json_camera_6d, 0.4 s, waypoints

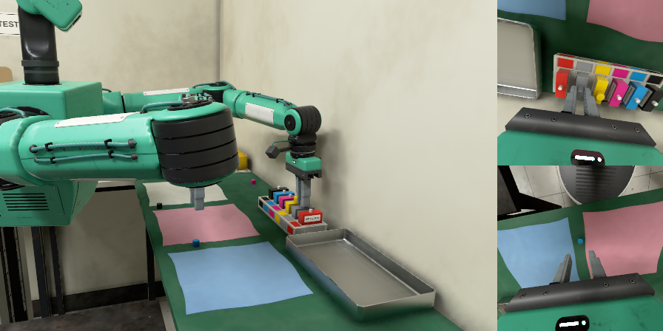R -118 82 941, -2 97 25, -34 -24 91, 34. L 141 91 1066, 4 97 25, -33 -23 92, 14. Base. Camera 428, 2 -97 -25
{"right": {"position": [-0.118, 0.082, 0.941], "rotation": [-0.941, 0.064, -0.331, -0.337, -0.243, 0.910], "gripper": 0.034}, "left": {"position": [0.141, 0.091, 1.066], "rotation": [-0.942, 0.125, -0.312, -0.334, -0.226, 0.915], "gripper": 0.014}, "base": [0.000, 0.000, 0.000]}

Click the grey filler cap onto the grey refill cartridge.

{"right": {"position": [-0.118, 0.082, 0.941], "rotation": [-0.941, 0.064, -0.331, -0.337, -0.241, 0.910], "gripper": 0.034}, "left": {"position": [0.141, 0.098, 1.069], "rotation": [-0.942, 0.125, -0.312, -0.334, -0.226, 0.915], "gripper": 0.000}, "base": [0.000, 0.000, 0.000]}
